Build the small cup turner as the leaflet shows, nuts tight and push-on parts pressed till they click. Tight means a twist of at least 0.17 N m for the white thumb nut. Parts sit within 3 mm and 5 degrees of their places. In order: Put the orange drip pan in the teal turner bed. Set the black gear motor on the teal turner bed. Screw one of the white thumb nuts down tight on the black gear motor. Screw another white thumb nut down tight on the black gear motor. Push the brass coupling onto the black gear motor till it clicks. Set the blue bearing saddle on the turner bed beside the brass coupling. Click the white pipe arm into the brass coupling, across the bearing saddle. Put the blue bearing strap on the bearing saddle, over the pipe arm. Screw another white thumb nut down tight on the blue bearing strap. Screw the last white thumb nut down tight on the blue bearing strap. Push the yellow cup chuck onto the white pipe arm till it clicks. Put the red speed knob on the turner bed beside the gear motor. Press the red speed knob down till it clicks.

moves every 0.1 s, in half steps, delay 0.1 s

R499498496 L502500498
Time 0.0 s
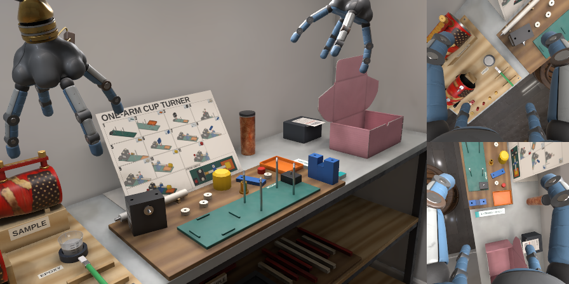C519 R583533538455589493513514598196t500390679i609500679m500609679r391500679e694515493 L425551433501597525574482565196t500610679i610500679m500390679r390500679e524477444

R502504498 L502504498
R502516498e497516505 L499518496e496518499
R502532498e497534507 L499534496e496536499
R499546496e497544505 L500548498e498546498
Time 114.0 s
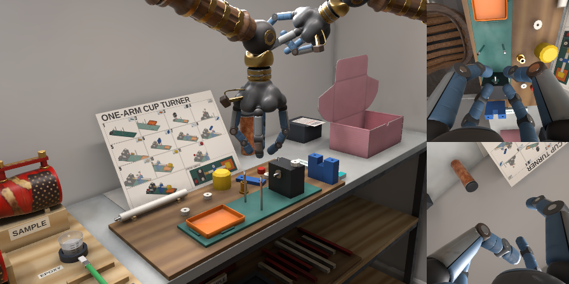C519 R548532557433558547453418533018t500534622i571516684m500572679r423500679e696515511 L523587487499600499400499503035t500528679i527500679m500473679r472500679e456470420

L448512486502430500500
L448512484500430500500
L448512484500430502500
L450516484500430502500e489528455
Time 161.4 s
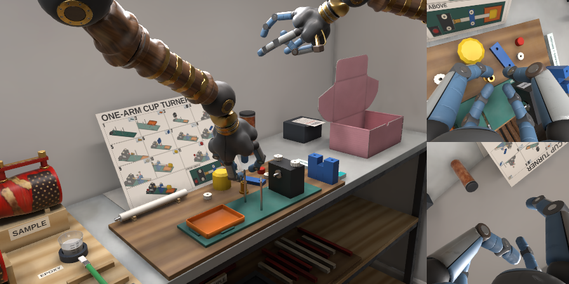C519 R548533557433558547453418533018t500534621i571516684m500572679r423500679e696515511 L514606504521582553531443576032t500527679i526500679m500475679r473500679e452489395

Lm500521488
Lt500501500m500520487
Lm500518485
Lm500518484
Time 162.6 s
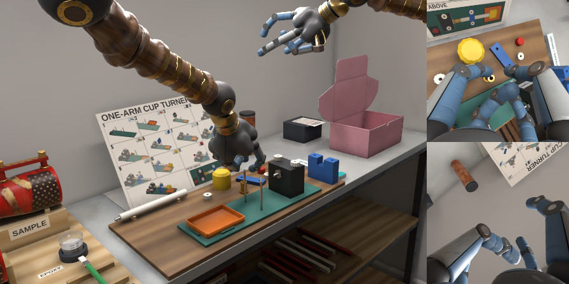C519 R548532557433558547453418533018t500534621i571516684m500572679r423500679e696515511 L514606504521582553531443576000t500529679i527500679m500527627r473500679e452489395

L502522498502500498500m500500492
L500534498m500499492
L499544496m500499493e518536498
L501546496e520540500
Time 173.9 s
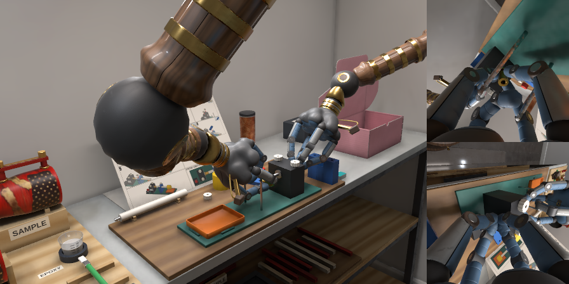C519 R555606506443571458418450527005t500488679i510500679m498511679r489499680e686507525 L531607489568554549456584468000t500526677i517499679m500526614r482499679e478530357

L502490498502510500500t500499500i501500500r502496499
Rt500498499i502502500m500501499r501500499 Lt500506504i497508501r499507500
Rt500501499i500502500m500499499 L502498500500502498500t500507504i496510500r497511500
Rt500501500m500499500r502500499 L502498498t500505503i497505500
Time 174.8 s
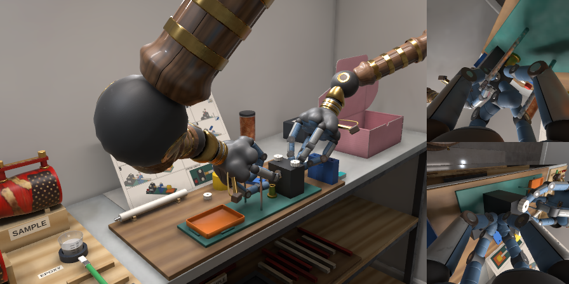C519 R555606506443571458418450527006t500486679i510500679m498512680r488499680e686507525 L531606489571553546455584471000t500529679i517500679m500526614r483499679e478530359

R514488507t500502499m500498499r499501499 L485486489
R528476519i499502500r498501500 L476470483
R543464530t500499500i502501500 L473454479e476474481
R555456538t500510491i481501485m501479484r520501486 L478436480500500500500e467466480
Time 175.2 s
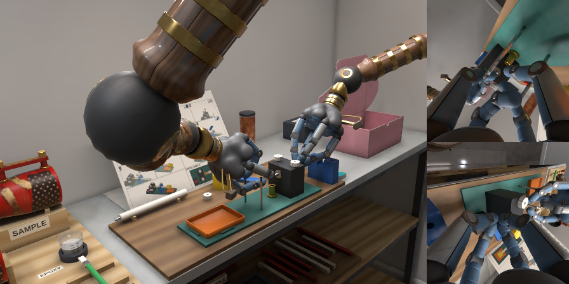C519 R560601511443571458418450527006t500487679i512502680m498512680r485499679e691503524 L526600486571554546455584471000t500529679i517500679m500526614r483499679e474527355

R557456539t500525480i461501466m501460465r539501467 L481428486496498499500e465464481
R545464531t500528476i458502459m501456457r543501460 L488434490484490493500e465464489
R529476521t500521484i466502470m501464469r535501471 L494450493472480485500e467464499
R512488510t500515489i474501479m501472477r527501479 L500470498461470479500e471466506
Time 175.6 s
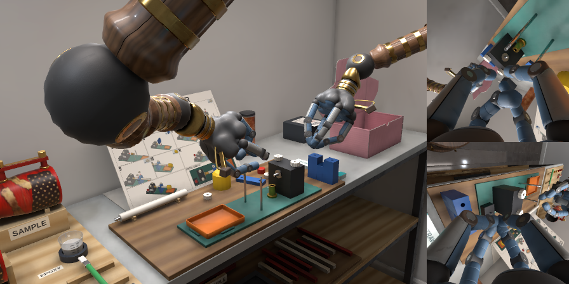C519 R570594518443571458418450527000t500491674i508502676m497508676r489498676e700497523 L523587483569556546462582457000t500529679i517500679m500526614r483499679e466518351

Rt500509493i482500486m500480485r520500486 L502486502452462477500e473468516
R499500496t500504497i490500492m500488491r512500492 L507494503450458476500e473470520
Rt500498500i498500498m499497497r503499498 L507498503450458474500
Rt500495501i503500501m499502500r498499500 L509500502450456474500e475472528
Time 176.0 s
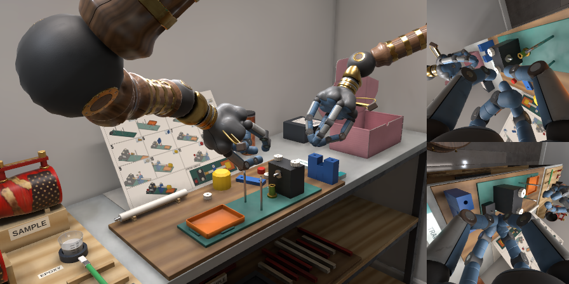C519 R570594518443571458418450527002t500488675i509501676m497510676r488497676e700497522 L524585484566560544494563423000t500529679i517500679m500526614r483499679e461511355

Rt500496501m500501500 L511502504450454476500e475468530
Rt500498501 L511506504450454478500e478472533
Rt500506497i491500494m500490494r510501494 L509508506452454477500e483476534
Rt500522487i470500477m500470477r530501477 L511508506452452477500e485478534
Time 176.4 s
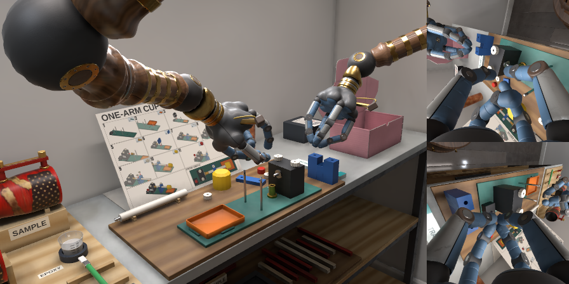C519 R570594518443571458418450527005t500486676i510501676m496510676r487496676e700497522 L526587486562566543532529410000t500529679i517500679m500526614r483499679e456505361

Rt500533475i456500458m500457457r544501458 L513508505452450477500e487480535
Rt500527479i463500465m501462464r538500465 L511510506454450477500e491484535
Rt500520485i471499475m502470474r532500474 L512510508456450476500e495488534
Rt500514489i478498482m503477481r524501481 L511512506455448479500
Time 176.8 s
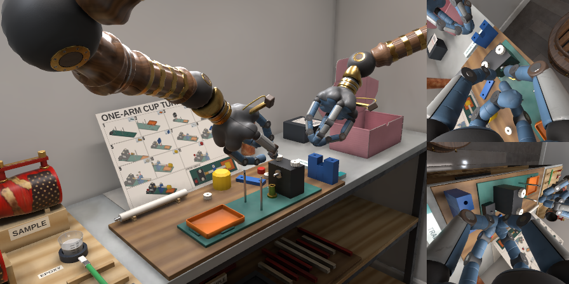C519 R570594518443571458418450527000t500490674i506502673m495508674r489496674e700497522 L528589488558570542562495422000t500529679i517500679m500526614r483499679e454501367

Rt500509493i486498489m503484488r517501488 L511514506455448479500
Rt500503497i494498495m503492494r509501494 L511514506457448478500
Rt500498501i502498501m504500500r500502500 L511514506459446478500
Rt500495502i505498503m503504502r496502502 L511514504459444480500
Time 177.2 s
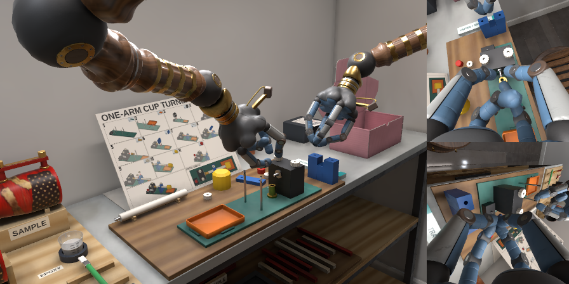C519 R570594518443571458418450527002t500487674i508501674m496509674r488496675e700497522 L531593489554574539583462458000t500529679i517500679m500526614r483499679e454501372

Rm503503502r497502502 L509514504459444480500e513520514
Rt500498501 L509512502459444482500
Rt500515492i480500487m501480487r521501487 L507512503461444481500
Rt500529480i461500467m501460467r540501467 L507512503463444481500
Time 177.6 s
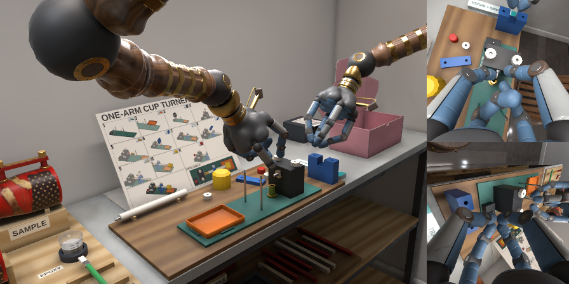C519 R570594518443571458418450527004t500486675i510499675m499510675r488498675e700497522 L533596491549579537581443515000t500529679i517500679m500526614r483499679e458508374

Rt500531476i458500460m501458460r542501461 L502510500468448484500e522530499
Rt500524482i465500469m500465470r534501471 L502506500477462488500e515520501
Rt500518487i472499478m500473478r527500479 L502504498484474493500
Rt500512491i479499485m499480485r520500486 L502502498491486496500
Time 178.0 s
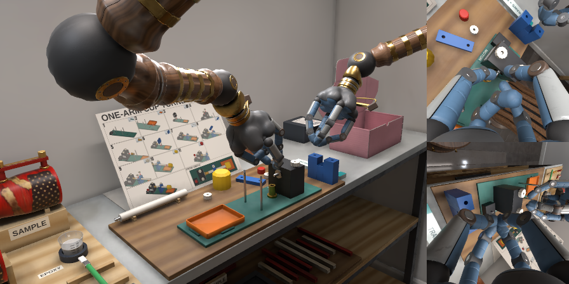C519 R570594518443571458418450527000t500489674i508499674m498508673r490497674e700497522 L533599491545582536566442549000t500529679i517500679m500526614r483499679e462513373

Rt500507495i487498491m499488492r512500492
Rt500501499i496498497m499496498r504499498
Rt500496502i504499503m499504503r496500503 L499498496
Rr496500502 Lt500515500i510500500r490501500
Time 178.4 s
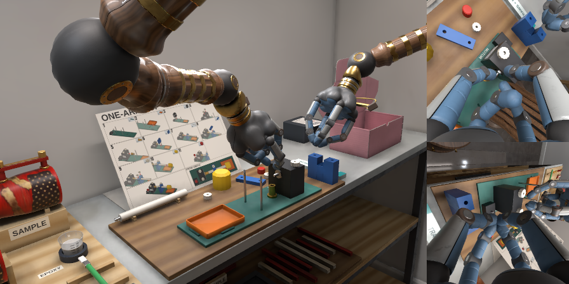C519 R570594518443571458418450527004t500486675i510498675m498509674r488496675e700497522 L533599491545582536564442551000t500529679i517500679m500526614r483499679e462514373

Ri502500501r498500501 Lt500525502
Rt500507496i490500494m500491494r510501494 Lt500538505
Rt500523486i469500477m501469477r531501478 Lt500539502
Rt500533474i455500457m501456457r545501458 Lt500539498
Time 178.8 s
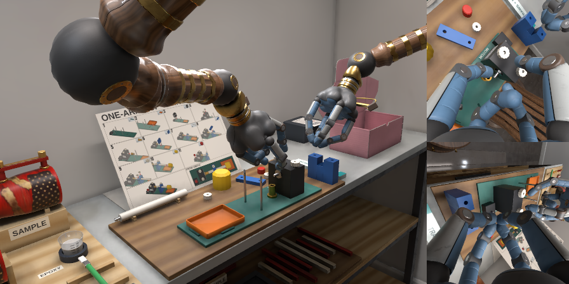C519 R570594518443571458418450527002t500487675i508498674m498508674r489496674e700497522 L533599491545582536564442551025t500570683i527500679m500526614r474500679e462514373

Rt500528479i462500465m501462465r538501466 Lt500539493
Rt500521484i469500474m502469474r531502475 Lt500538489
Rt500516488i476501481m502476481r524502482 Lt500530489
Rt500510493i484501488m502484488r516502489 Lt500521491
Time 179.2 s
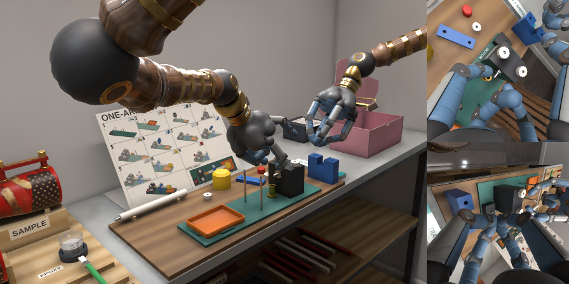C519 R570594518443571458418450527000t500488674i508499674m497507674r490496674e700497522 L533599491545582536564442551073t500618672i527500679m500526614r473500679e462514373

Rt500504497i492501495m501492495r508503495 Lt500514494
Rt500499500i500501500m501500500r500503500 Lt500511495
Rt500496501i504500502m500504502r496502502 Lt500510495
Rt500497501i504500502r496502502 Lt500510494
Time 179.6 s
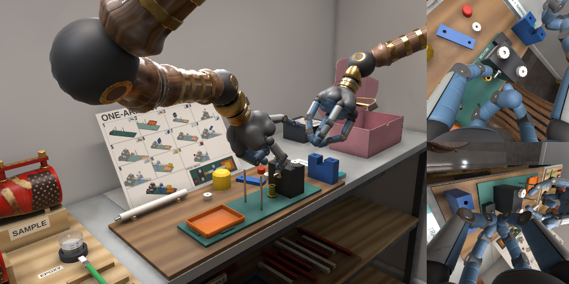C519 R570594518443571458418450527006t500485675i510499675m498510675r488497675e700497522 L533599491545582536564442551089t500634665i527500679m500526614r473500679e462514373

Ri502500501
Rt500506498i493500496m500493496r506501497
Rt500521488i470500479m501471479r529501480
Rt500532476i456500459m500456459r543501460
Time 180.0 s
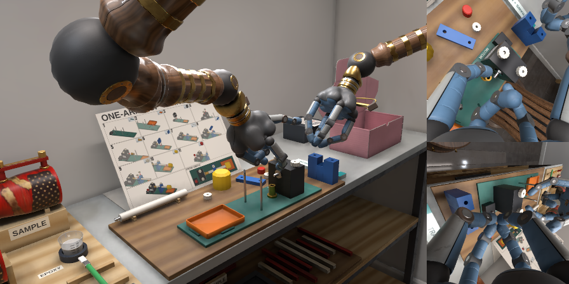C519 R570594518443571458418450527002t500488674i509499675m498509674r489498675e700497522 L533599491545582536564442551097t500642660i527500679m500526614r473500679e462514373

Rt500527479i461500464m500461464r538501465
Rt500521485i468500473m500468473r531501474
Rt500515489i476500481m499475480r524501481
Rt500509493i483500488m499483487r516500488
Rt500504497i491500494m499490493r509500494
Rt500498501i500499500m499498500r501500500
Rt500495502i505499502m499503502r496500502
Ri504499502r497500502
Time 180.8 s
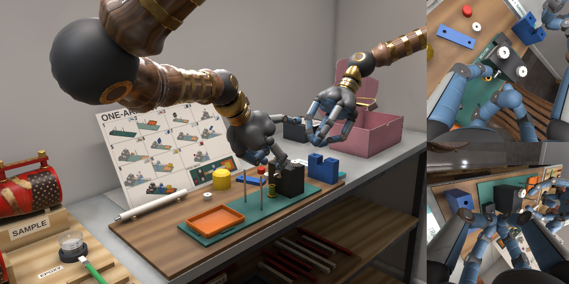C519 R570594518443571458418450527005t500485675i510499675m497510675r487497675e700497522 L533599491545582536564442551097t500642660i527500679m500526614r473500679e462514373

L500502498
Rt500510495i486500492m500485492r515501492 L502510498
Rt500526484i465501473m501465473r535501473 L501522496
Rt500533475i455500457m501455457r545501457 L501536496
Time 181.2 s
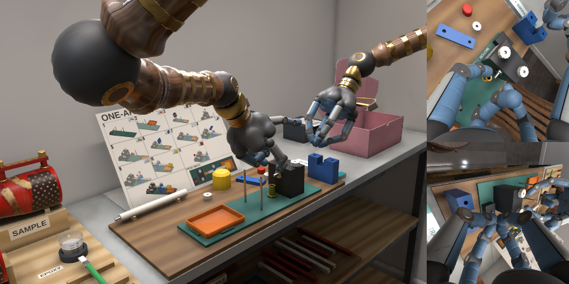C519 R570594518443571458418450527001t500487674i508499674m497508674r489496675e700497522 L533601491545582536564442551097t500642660i527500679m500526614r473500679e463515373

Rt500526481i464500467m501463466r537502467 L499546496e512514510
Rt500520486i471500476m502470475r530501476 L499548496e513512512
Rt500514490i478500483m503478482r523501483 L500548498500500502500e515516511
Rt500509494i486500490m503485489r516500489 L500546498e516518509
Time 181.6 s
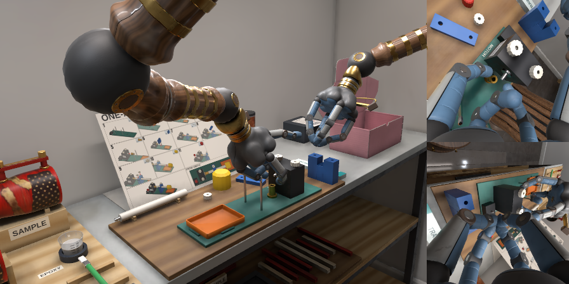C519 R570594518443571458418450527000t500488674i507499674m496507674r489496675e700497522 L533612491545582536564443551097t500642660i527500679m500526614r473500679e466518374

Rt500503497i494499496m502493495r507500495 L499540496e514516507
Rt500497501i502499501m502502501r499501501 L499526496
Rt500496501i505499502m501504502r496501502 L502514498
Rt500497501 L500504498
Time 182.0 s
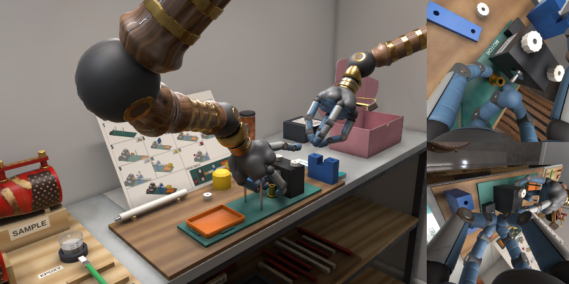C519 R570594518443571458418450527007t500484675i511499676m497511676r486496676e700497523 L533618491545582536564443551097t500642660i527500679m500526614r473500679e468521375

Rt500501500i500499500m501499500r501501500
Rt500517490i476500483m501476483r525501483
Rt500531478i458501463m501458463r542501463
Rt500531475i457500458m501457458r543501458 Li490500500r510500500
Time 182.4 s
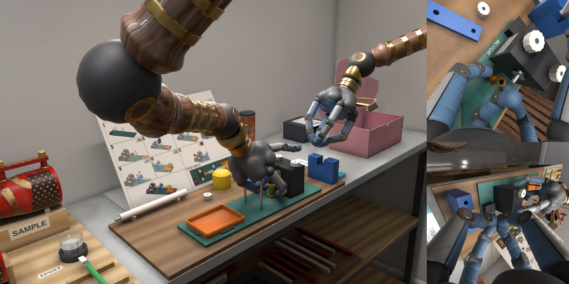C519 R570594518443571458418450527001t500487674i509498674m498508674r489497675e700497523 L533618491545582536565443551097t500642660i527500679m500526614r473500679e468521375

Rt500525481i464500468m501464468r536501468
Rt500519486i471500476m500471476r529501476 Li490500500r510500500
Rt500514491i478500484m500478484r522502484 Li494500499
Rt500508494i486501490m500486490r514501490 Lr505500500
